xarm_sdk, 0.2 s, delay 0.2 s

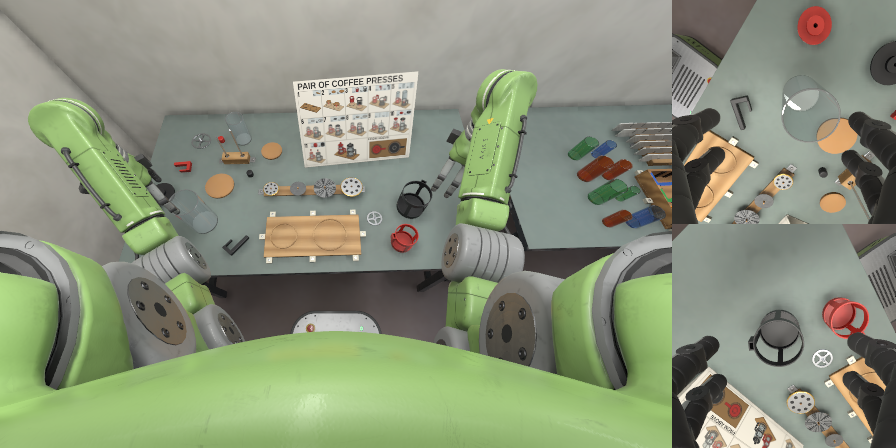R 503 -311 262, 0 0 -100, -84 54 0, 105, tips 18 -61 147, 18 60 146, -18 60 146, -18 -60 146. L 431 463 261, 0 0 -100, 80 61 0, 105, tips 18 61 147, 18 -60 147, -18 -60 147, -18 60 147. Base. Head 0 66. Camera 91 1 857, 41 0 -91, 0 -100 0
right.set_servo_cartesian([503.1, -310.6, 261.6, 179.9, 0.1, -122.6])
right.set_gripper_position(706)
right.move_thumb(18.4, -60.7, 146.6)
right.move_index(18.4, 60.0, 146.4)
right.move_middle(-18.4, 60.0, 146.4)
right.move_ring(-18.4, -60.0, 146.4)
left.set_servo_cartesian([430.6, 463.2, 260.9, -180.0, -0.1, 127.3])
left.set_gripper_position(709)
left.move_thumb(18.4, 60.7, 147.1)
left.move_index(18.4, -60.4, 146.7)
left.move_middle(-18.4, -60.4, 146.7)
left.move_ring(-18.4, 60.5, 146.6)
base.move(0.0, 0.0, 0.0)
head.move(0.0, 66.0)

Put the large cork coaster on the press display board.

right.set_servo_cartesian([504.2, -311.0, 261.0, 179.8, 0.1, -122.6])
right.set_gripper_position(708)
right.move_thumb(18.4, -60.6, 146.3)
right.move_index(18.4, 60.4, 146.3)
right.move_middle(-18.4, 60.4, 146.3)
right.move_ring(-18.4, -60.4, 146.3)
left.set_servo_cartesian([431.7, 462.8, 260.6, -179.9, -0.1, 127.3])
left.set_gripper_position(711)
left.move_thumb(18.4, 60.9, 147.1)
left.move_index(18.4, -60.8, 146.6)
left.move_middle(-18.4, -60.8, 146.6)
left.move_ring(-18.4, 60.8, 146.6)
base.move(94.1, -11.4, 0.5)
head.move(0.0, 65.9)
